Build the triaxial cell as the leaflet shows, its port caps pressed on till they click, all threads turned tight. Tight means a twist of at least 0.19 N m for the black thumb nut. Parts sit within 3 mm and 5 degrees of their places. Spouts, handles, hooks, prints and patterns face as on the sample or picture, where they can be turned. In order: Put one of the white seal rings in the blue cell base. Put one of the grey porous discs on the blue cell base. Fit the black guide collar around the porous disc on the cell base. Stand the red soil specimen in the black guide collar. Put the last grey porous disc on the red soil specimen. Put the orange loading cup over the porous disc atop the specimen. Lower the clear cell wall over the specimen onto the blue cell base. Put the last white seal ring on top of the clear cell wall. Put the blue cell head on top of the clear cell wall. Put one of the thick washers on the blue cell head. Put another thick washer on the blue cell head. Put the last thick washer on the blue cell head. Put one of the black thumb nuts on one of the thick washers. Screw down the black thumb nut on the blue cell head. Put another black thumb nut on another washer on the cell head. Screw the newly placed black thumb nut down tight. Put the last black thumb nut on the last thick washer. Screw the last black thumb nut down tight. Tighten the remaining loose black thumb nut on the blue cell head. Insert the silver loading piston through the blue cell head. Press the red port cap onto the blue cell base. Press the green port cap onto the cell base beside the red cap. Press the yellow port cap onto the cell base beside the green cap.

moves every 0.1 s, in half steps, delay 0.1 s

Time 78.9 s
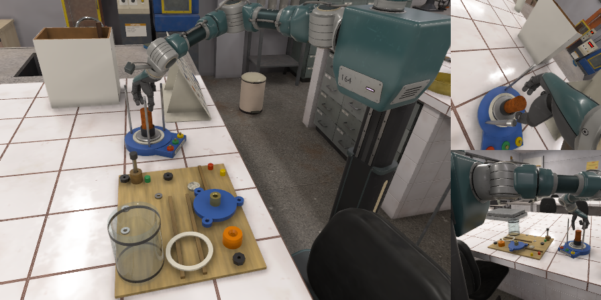C533 R435622500500600499430501572050t515513625i523581626m506576624r490540566l479539560e510555541

Rt501479498i494519497m500476461
Ri495511497m501488471
hold
Rm501498493
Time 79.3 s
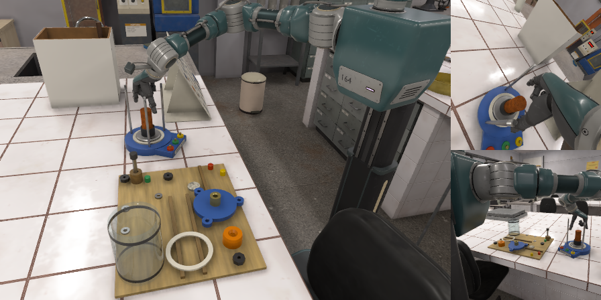C533 R435622500500600499430501572070t515489623i516605624m505544583r490540566l479539560e510555541

Rt500499500m500500495
R502488499
R502466499
R505438496
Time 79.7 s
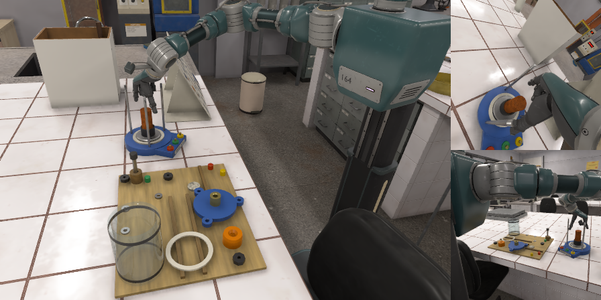C533 R435621500500600499430501571072t515487623i515606624m506543575r490540566l479539560e510554541

R510414490501498502500
R518410474501492502500t499507502i500495502
R532426453500486500500t499512502i500490502
R544452432502480499500t500513501i500489501
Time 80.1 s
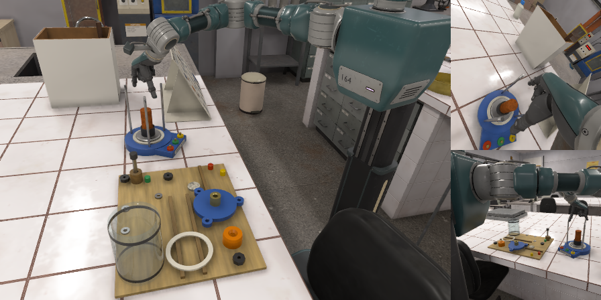C533 R436605497499600499428500570071t515489623i515605624m506543574r490540566l479539560e511551543

R553478417502474499500t500510500i500488498e488492487
R558498411500472500500t501506498i500489492e485494484
R560508410500472500500t500506495i500487485e484502479
R560510410499472498500t500507489i501489485e478504471
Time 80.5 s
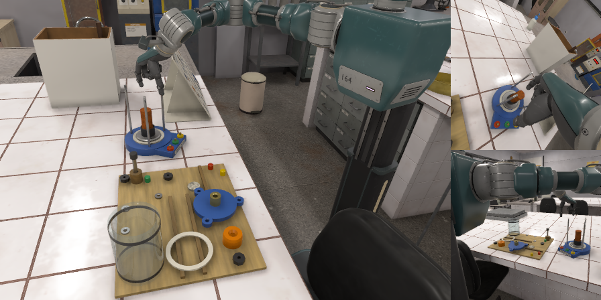C533 R447599480499600500417499556047t515503624i515588623m506543574r490540566l479539560e509550540

R558510408499472498500t500510484i500497493
R560510410500472500500t501507488i501498496
R560508410500472500500t500505492
R558512411500472500500t499501500i500498499
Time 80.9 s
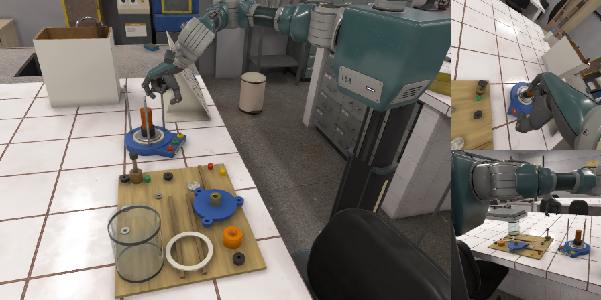C533 R459602461499600500407499537032t516514610i516579609m506543574r490540566l479539560e503551533

R556522412502472499500t500501499i500500499e471508449
R551536421502474499500e475510454
R540554437500480500500e481518459
R529570458499486498500
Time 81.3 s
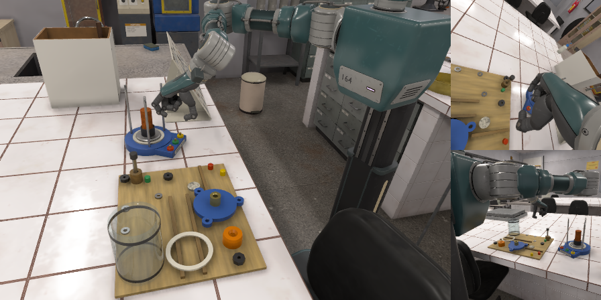C533 R471607442500600501401499517029t516516608i516577607m506543574r490540566l479539560e497553521

R519578478
R511584492498498501500
R505586496
R502586499500498500500
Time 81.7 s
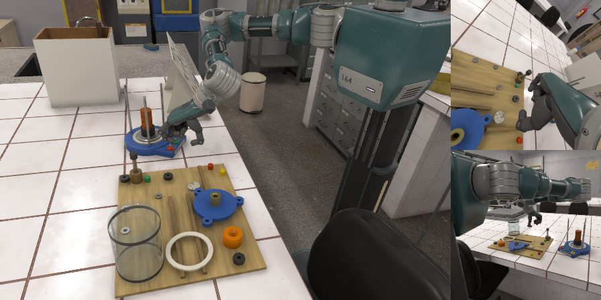C533 R475624436500600500401500511029t516516607i516577607m506543574r490540566l479539560e496561516

R503584500e503530490
R503582500e503530488
R503578500e505534486
R503566500e504530489
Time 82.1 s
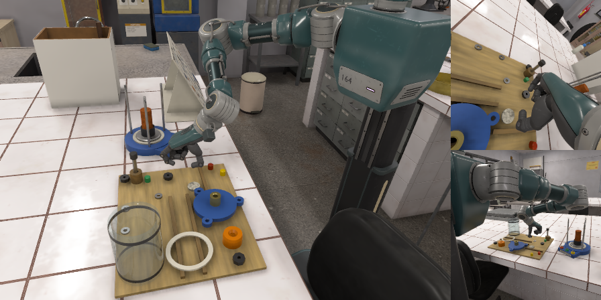C533 R475643436500600501400500510029t516516607i516577607m506543574r490540566l479539560e496568513

R503544500e502518493
R503522500
hold
hold
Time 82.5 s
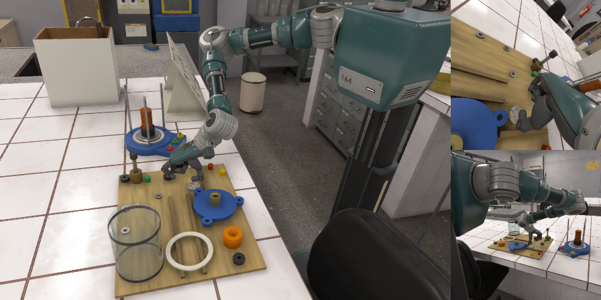C533 R475653436500600501400500510029t516516607i516577607m506543574r490540566l479539560e497573511

hold
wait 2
R503510500
R503520500
R503522500
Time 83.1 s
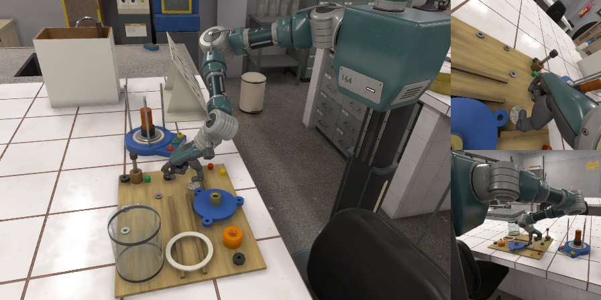C533 R475654436500600500400500510029t516516607i516577607m506543574r490540566l479539560e497573511

R503518500
R503510500
hold
hold
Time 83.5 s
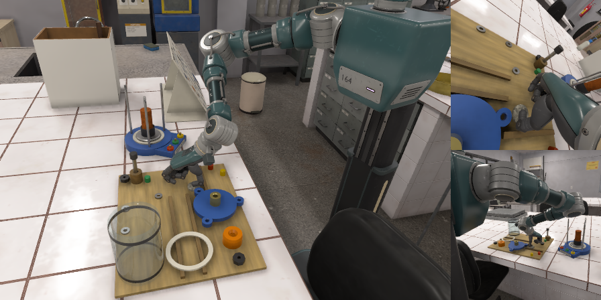C533 R475658436500600500400500510029t516516607i516577607m506543574r490540566l479539560e497575510

hold
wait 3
R497502500
R487502500t500500499
R479500498
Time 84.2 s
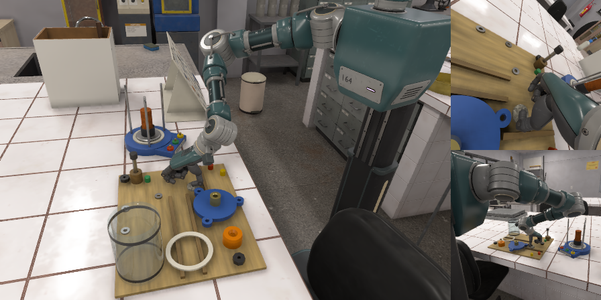C533 R474658436500600500400500510029t516516607i516577607m506543574r490540566l479539560e497575510

R476500498
R478500497
R479500498
R479500498
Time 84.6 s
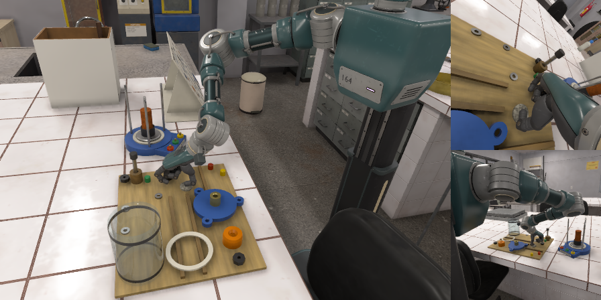C533 R469658436501600500400501510028t516517606i516577607m506543574r490540566l479539560e497575510

R482500499t500499500
R486500498
hold
hold
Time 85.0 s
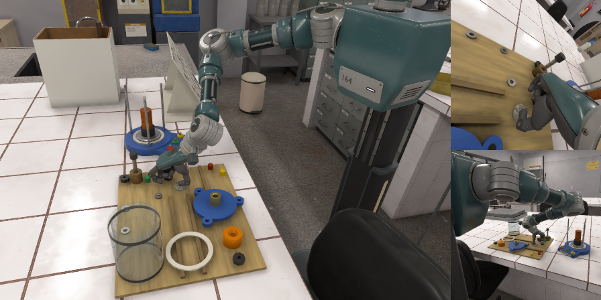C533 R465658436500600500400500510029t516517607i516577607m506543574r490540566l479539560e497575510

hold
Rt501499500
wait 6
Rt500499500
hold
hold
hold
R514494499498500501500
R526490498
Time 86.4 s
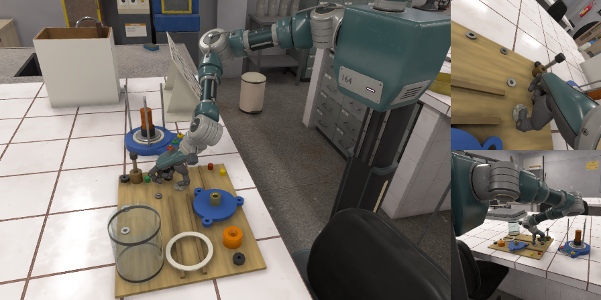C533 R465658436500600500400500510029t516516607i516577607m506543574r490540566l479539560e497575509

R535492496
R538500497
R528512497
R513520498t500501500
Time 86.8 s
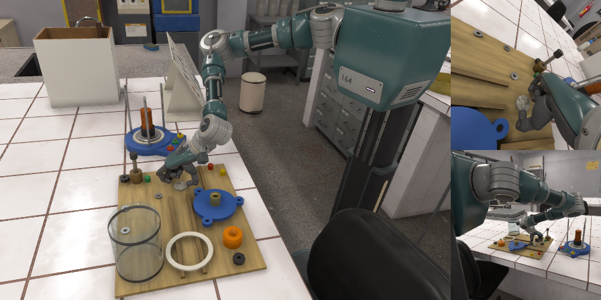C533 R472658436500600500400500510029t516516607i516577607m506543574r490540566l479539560e497575510

R503516500
hold
hold
R503500498t500499500
R505500496
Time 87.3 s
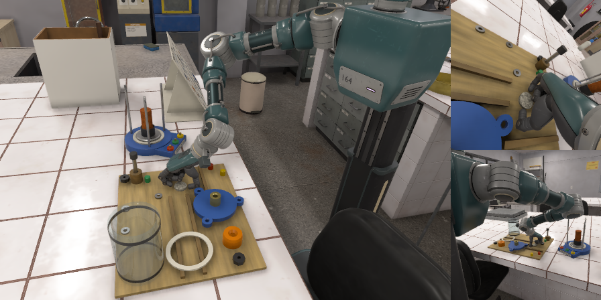C533 R472660436500600500400500510028t516517607i516577607m506543574r490540566l479539560e498577510

R508500494
R509502496t500499500
Rt500502500i500498501
R504500499t501505500i501495501
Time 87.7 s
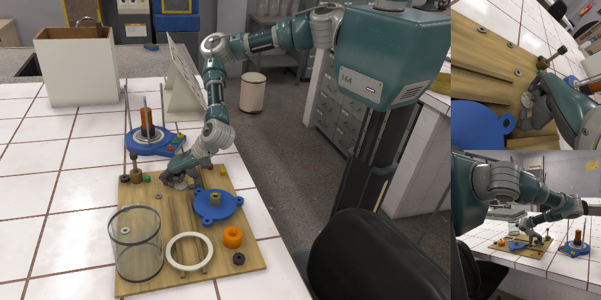C533 R473660435500600500400500510028t516517607i516577607m506543574r490540566l479539560e498577509

hold
R503502500t501504500i501495500
Ri500495500
Ri500495500
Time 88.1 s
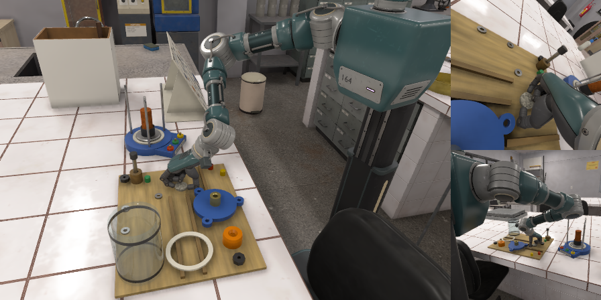C533 R473660435500600500400500510021t517522607i517572607m506543574r490540566l479539560e498578509

Rt500498500i500499500
Rt500501499i501498499m500500498r500500498l500500499
Rt500503499i501497499m500500497r500500497l501500497
Ri500497499m500500497
Rt500505499i500495499m500500497r500500497l501501497
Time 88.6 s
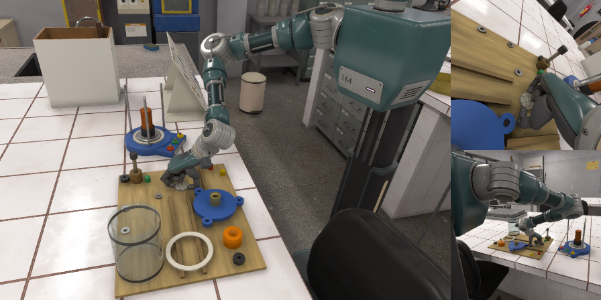C533 R473660435500600500400500510020t517522606i517570607m506543573r490540565l479539559e498578509

Rm500500497r500500497l501500497
Rm500500497
R502496499t500504499m500500497r500500497l500500498
R503478500
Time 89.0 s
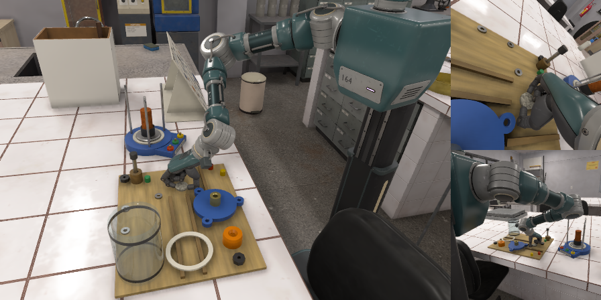C533 R473660435500600500400500510019t517522606i517570607m506543569r490540561l480539555e498578509

R502454499m500500497r500501497l500500498
R502424499
R503402498m500500497l500501498e493456520
R504394499m500501498r499501498e492448519
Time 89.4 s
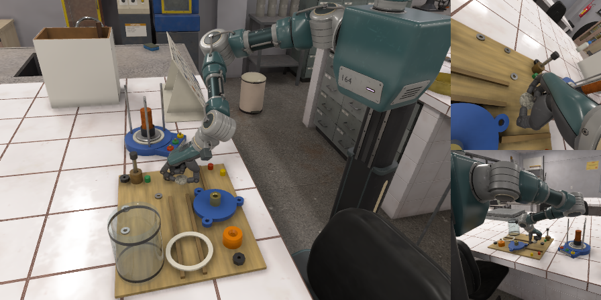C533 R473651435500600500400500510019t517522607i517570607m506543565r491541558l479539553e497574512

R503392500
R501392502500502500500
R497394510500504500500m500501499r500502499l500501499
R486404528501508502500
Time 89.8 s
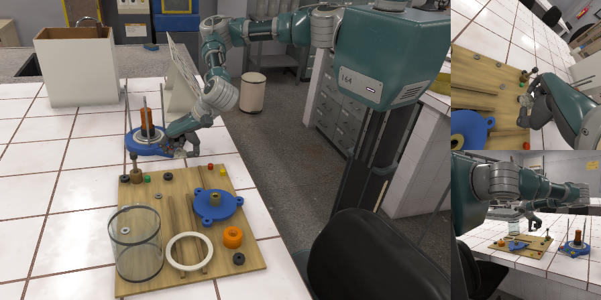C533 R473628435500600499401500510020t517522607i517570607m506544563r490542556l479540552e496564515

R475418549500514500500e513456540
R462440569500522500500
R454462582500526500500
R449478589500528500500
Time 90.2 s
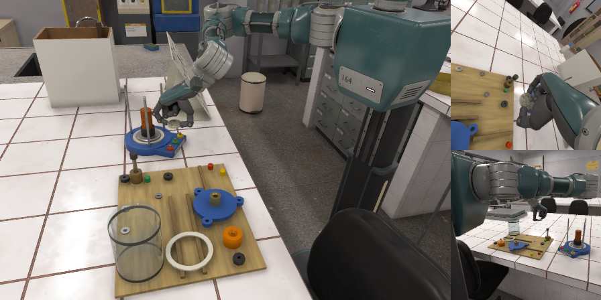C533 R467610445499600499402499521020t517522607i517570607m506545563r490543556l478541551e499555524

R449484591500530500500
R450488590503530500500
R450486590503528500500
R450486590500528500500e525490534
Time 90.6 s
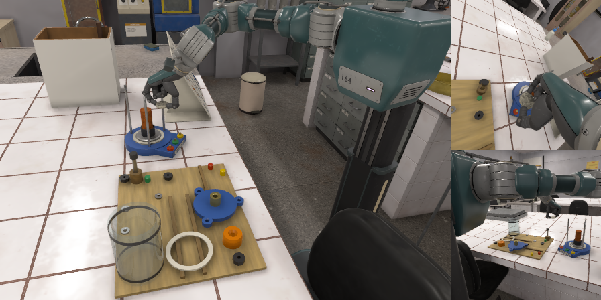C533 R456606465499600500409500542020t517522607i517570607m506545563r490543556l478541551e505554535

R449488591498528501500e524486532
R449492591501528502500
R451500587501528502500
R458524574501524502500
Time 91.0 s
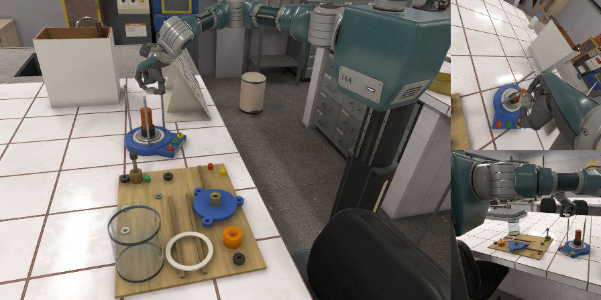C533 R444604486500600499420500560020t517522607i517570607m506545563r490543556l478541551e510551541

R467548560501520502500
R481568537500512500500
R490574517500506500500
R499562506
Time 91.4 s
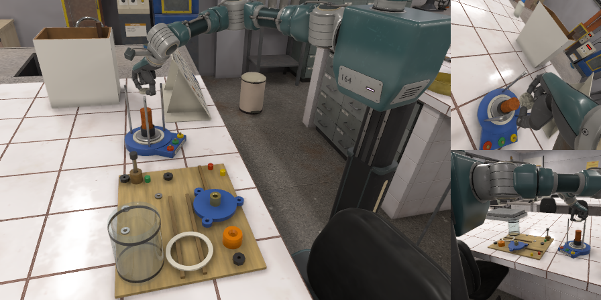C533 R436614499500600499429500571020t517522607i517570607m506545563r490543556l478541551e511554542

R503542500
R504520499
hold
R503498498
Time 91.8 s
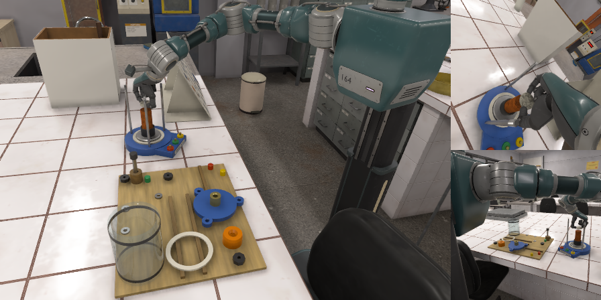C533 R435624500500600500430500572020t517522607i517570607m506545563r490543556l478541551e510556541

hold
hold
R502500499
R502504499
R503506498
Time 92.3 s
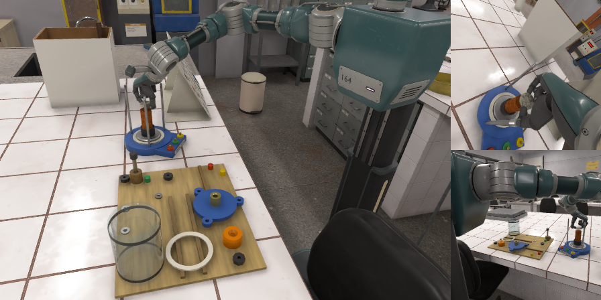C533 R435625500500600500430500572020t517522607i517570607m506545563r490543556l478541551e510556541

R503508498
R502508499
R502508499
R504508499
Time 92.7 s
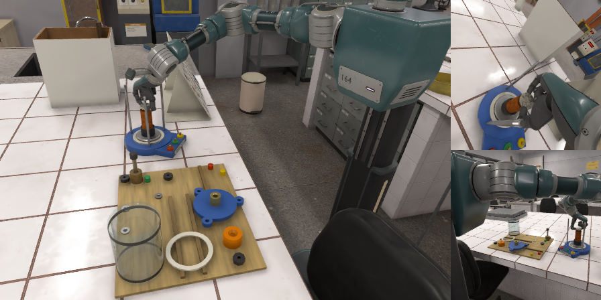C533 R435627500500600500430500572020t517522607i517570607m506545563r490543556l478541551e510557541

R504508499
R503508500
R502508499
R503498500
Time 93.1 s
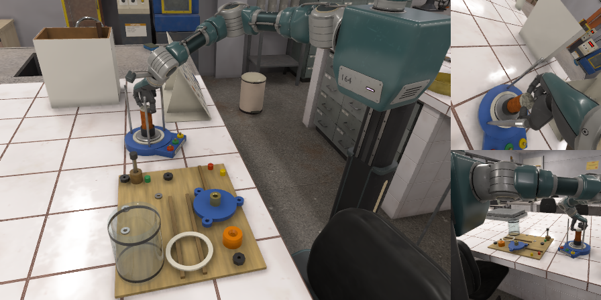C533 R435629500500600500430500572020t517523606i517570607m506545563r490543556l478541551e510558540

hold
R502498499
hold
hold
hold
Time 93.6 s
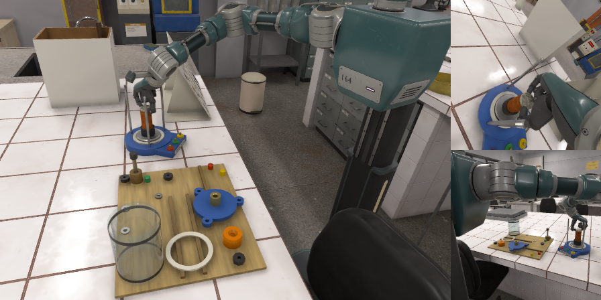C533 R435628500500600500430500572020t517523606i517570607m506545563r490543556l478541551e510558540

Rt500503499
Rt500501500i500498500
Rt500499500i500500501
Ri500501500
Rt500498500i500502500
Rt500497500i500502499
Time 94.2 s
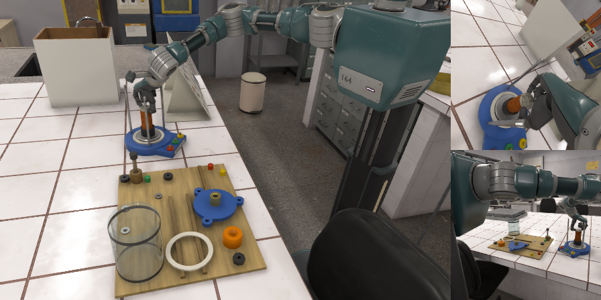C533 R435628500500600500430500572022t517521606i517572608m506545563r490543556l478541551e510558540

Rt499496500i499503500
Rt499496500i499505500m500499505r500499502l501498502
Rm500499506r500498506l501498505
Rm500500506r500498504l500499504
Rm500500506r500497504l499501504
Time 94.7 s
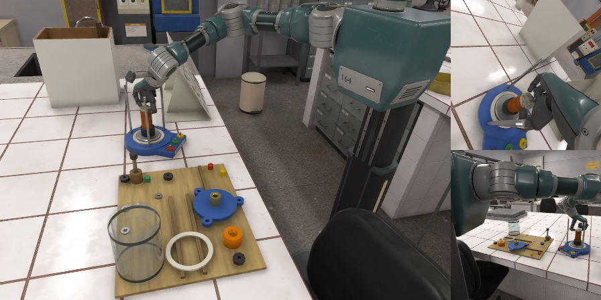C533 R435629500500600500430500572028t516517607i516577608m506544567r490542558l479540553e510558540

Rm500499505r500499505l500500504
Rm500499504l501499504
R504484499
R504464499m500500501r500500502
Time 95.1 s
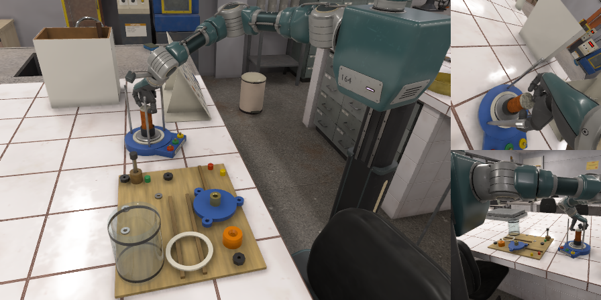C533 R435628500500600500430500572029t516517607i516577608m506543573r490540564l478539558e510558540

R503456498r500500501
R503462498
R503476500
R503488500
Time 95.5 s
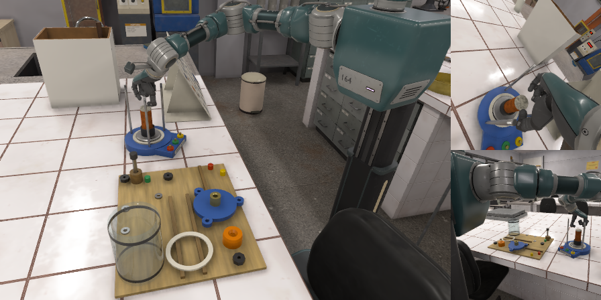C533 R435621499500600500430500572029t516517607i516577608m506543574r490540566l479539559e510556541

hold
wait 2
Rt501499502i500501503m500500502
Rt502495509i501508511m500501514
Rt502486515i503518516m499512534
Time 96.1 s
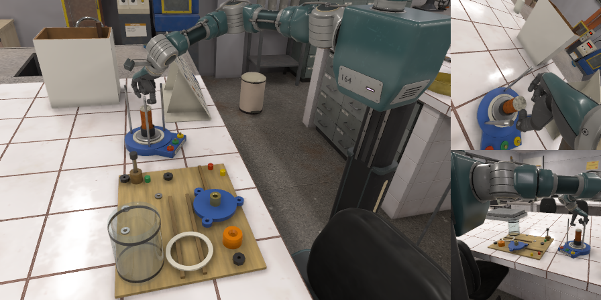C533 R435620500500600500430500572029t516517607i516578608m506543574r490540566l479539559e511556542

Rt499477514i503524512m499542546
Rt498477507i507518505m500555535
Rt500485502m502549517
Rt499494500i504503500m501527503
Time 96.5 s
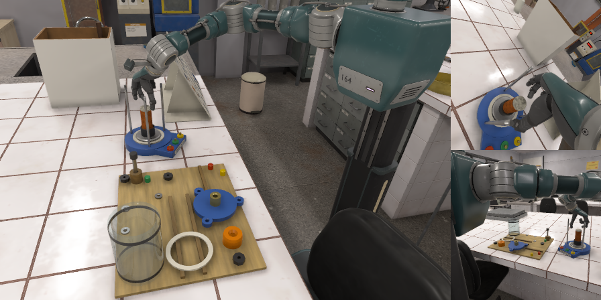C533 R435620500500600500430500572081t516494623i520603624m505578623r490540566l479539559e511556542

Rt499498500m501511500
Rt499501500i500499500m500502499
R502484499t499506501i500489501m500494499
R503462498t500511501i500487501m500489500
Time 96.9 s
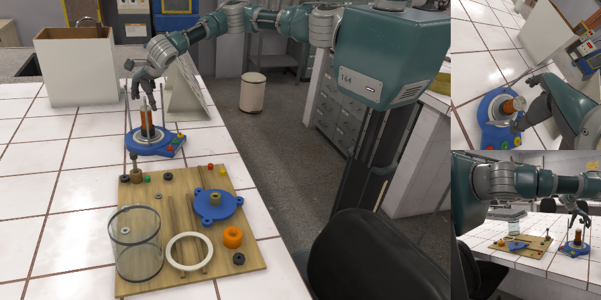C533 R435620500500600500430500572096t515488623i523606624m506605626r490540566l479539559e511556542

R504434499t500515501i500486501m500488500
R506410498t500513500i500489500m500488500
R510404487500498500500t500510500i500495500m500490500
R519412473500494500500i500496500m500495500
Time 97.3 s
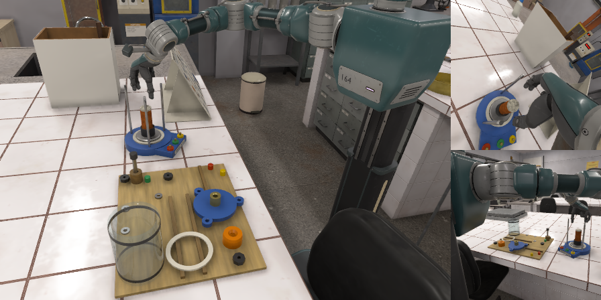C533 R435607499500600500430500572072t515503625i523589626m506592625r490540566l479539559e511553543

R533442450500488500500t500504500i500499500m500499500
R547478432502482499500t500507500i500496500m500498500r500501498l500500499e490492490
R555508421502480499500t500501500i500499500m500499500r500501500l500500501e489494488
R559526415500478500500t500498500m500498500r500500501e487506482
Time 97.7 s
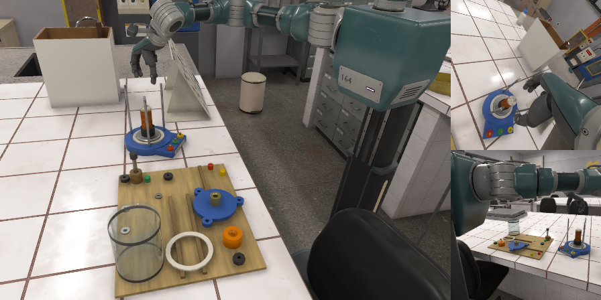C533 R441594490500600500424500565060t515510624i523585625m506587625r490540565l479539559e510551541

R559536415500478500500l500500501e483516478
R559538415500478500500e481516474
R557538417500478500500e477516467
R559538415500478500500e474514459
